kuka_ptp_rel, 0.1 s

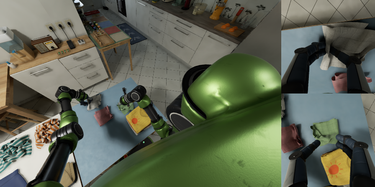R joints -7 -14 141 30 -92 113, 422 -142 966, 36 -9 -93, -23 -97 1, 40, tips 0 -29 146, 12 28 147, -12 28 147. L joints -2 41 47 40 -95 80, 681 133 835, 0 -1 -100, -22 -98 1, 4, tips 0 10 141, 12 -12 144, -12 -12 144. Torso joints 628. Base. Camera 90 -40 1619, 43 -31 -85, -58 -82 0

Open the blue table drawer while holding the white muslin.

R: GRIP(40.5)
L: PTP_REL {A1 -0.13, A2 -0.08, A3 0.27, A4 0.03, A5 -0.07, A6 0.22}
L: GRIP(0.4)
L: SET_thumb({thumb_x 0.0, thumb_y -1.6, thumb_z -0.4})
L: SET_index({index_x 0.0, index_y 1.4, index_z -0.5})
